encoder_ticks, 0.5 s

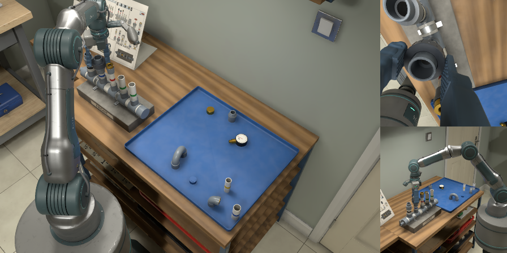R joints -38 34 79 0 66 166, 522 388 204, 0 0 -100, 79 -62 0, 54. Torso joints 96. Base. Camera -138 -607 1209, 48 40 -78, 65 -76 1
1613,2439,2944,2049,2804,3939,54,96,0,0,2048

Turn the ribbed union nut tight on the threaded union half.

1613,2438,2946,2049,2804,3956,54,96,0,0,2048
